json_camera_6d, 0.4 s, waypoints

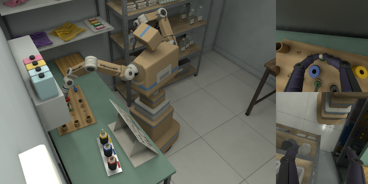R 6 -432 2177, 1 73 68, -68 50 -53, 126, tips 0 -74 146, 0 74 147. L -630 120 1807, -43 86 27, -67 -51 55, 6, tips 0 10 145, 0 -13 146. Base. Camera 1400, -1 -73 -68
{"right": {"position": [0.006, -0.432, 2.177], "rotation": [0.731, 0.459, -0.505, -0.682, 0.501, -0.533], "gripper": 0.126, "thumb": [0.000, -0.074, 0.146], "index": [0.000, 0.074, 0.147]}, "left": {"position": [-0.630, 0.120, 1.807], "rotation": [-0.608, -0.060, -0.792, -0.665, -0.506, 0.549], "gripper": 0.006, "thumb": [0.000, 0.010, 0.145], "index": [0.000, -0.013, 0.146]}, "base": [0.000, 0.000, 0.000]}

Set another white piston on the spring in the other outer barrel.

{"right": {"position": [0.006, -0.432, 2.177], "rotation": [0.731, 0.460, -0.504, -0.682, 0.500, -0.533], "gripper": 0.126, "thumb": [0.000, -0.074, 0.146], "index": [0.000, 0.074, 0.147]}, "left": {"position": [-0.574, 0.134, 1.741], "rotation": [-0.533, 0.034, -0.845, -0.767, -0.442, 0.466], "gripper": 0.000, "thumb": [0.000, -0.006, 0.138], "index": [0.000, 0.011, 0.134]}, "base": [0.000, 0.000, 0.000]}
